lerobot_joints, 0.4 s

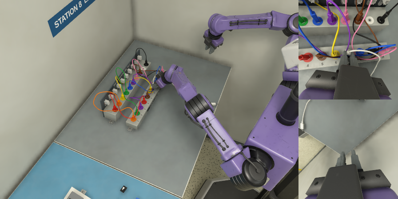R joints 152 44 37 100 -36 -101 -5, 515 -318 234, 15 -23 -96, 93 -30 22, 21. L joints 111 -16 38 51 -55 -49 76, 689 -70 58, 59 -4 -81, -5 -100 1, 11. Torso joints 700. Base. Camera 100 775 1149, 39 -52 -76, -80 -60 0
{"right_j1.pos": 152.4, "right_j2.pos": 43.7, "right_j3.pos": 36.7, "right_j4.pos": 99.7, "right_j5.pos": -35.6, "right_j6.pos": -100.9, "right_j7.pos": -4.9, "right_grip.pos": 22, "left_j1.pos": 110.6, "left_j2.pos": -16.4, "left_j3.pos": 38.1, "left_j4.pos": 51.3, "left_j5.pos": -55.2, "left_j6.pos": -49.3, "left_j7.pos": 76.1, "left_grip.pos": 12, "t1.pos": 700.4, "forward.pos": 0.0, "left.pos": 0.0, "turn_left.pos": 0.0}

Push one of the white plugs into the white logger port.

{"right_j1.pos": 152.1, "right_j2.pos": 43.4, "right_j3.pos": 36.8, "right_j4.pos": 99.2, "right_j5.pos": -35.4, "right_j6.pos": -100.9, "right_j7.pos": -5.1, "right_grip.pos": 22, "left_j1.pos": 110.0, "left_j2.pos": -16.4, "left_j3.pos": 38.5, "left_j4.pos": 50.4, "left_j5.pos": -53.9, "left_j6.pos": -50.8, "left_j7.pos": 74.9, "left_grip.pos": 0, "t1.pos": 699.4, "forward.pos": -0.2, "left.pos": 0.0, "turn_left.pos": 0.0}
